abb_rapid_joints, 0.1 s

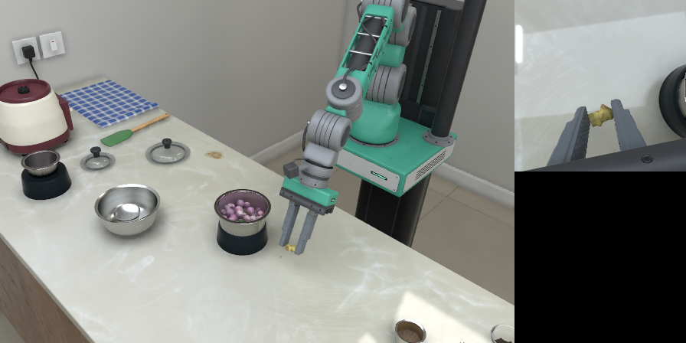R joints -19 -4 50 79 6 32 8, 594 150 933, 40 5 -92, 11 -99 0, 29. Torso joints 525. Camera 1229 637 1655, -60 -57 -56, -70 71 3
MoveAbsJ [-18.7,-4.3,49.9,79.0,5.6,32.0,8.2], vmax, fine, tool0;
g_MoveTo 29.4;
Set_torso [525.0];

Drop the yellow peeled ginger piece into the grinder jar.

MoveAbsJ [-14.9,-9.0,47.4,80.8,4.5,36.7,4.9], vmax, fine, tool0;
g_MoveTo 0.0;
